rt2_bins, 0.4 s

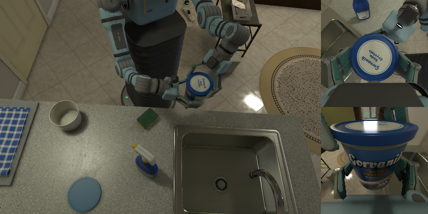R 546 -56 230, 48 84 -26, 87 -50 0, 95. L 545 -60 294, 8 -51 -86, -99 -17 0, 108. Camera 856 -443 998, -38 26 -89, 48 87 5

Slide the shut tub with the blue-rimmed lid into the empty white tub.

0 129 129 127 128 130 129 0 128 128 128 128 128 128 38
